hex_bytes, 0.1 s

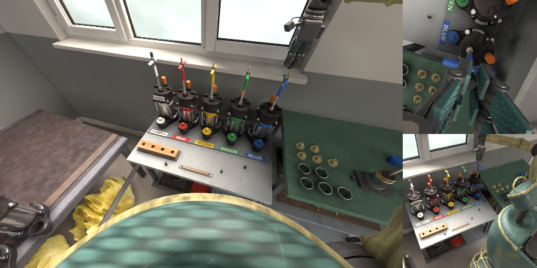R 382 274 624, 0 100 0, 29 0 96, 10. Base. Camera 822, 0 77 64, 100 0 0

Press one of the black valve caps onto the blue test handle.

7D0802837800800800EFF800800800
